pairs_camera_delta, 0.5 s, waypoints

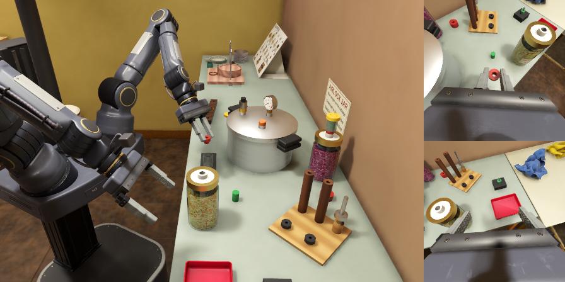R -118 136 730, 75 64 19, -22 50 -84, 110. L -18 -16 1062, 46 88 -10, -76 33 -56, 24. Base. Camera 723, 0 -86 -52

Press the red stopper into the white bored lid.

R: position x=+0 y=+0 z=+0 | L: position x=-7 y=+42 z=-142 rotation rx=-0.3 ry=+2.5 rz=+1.3 grip=-23 | base forward=+0 left=+0 turn_left=+0.0
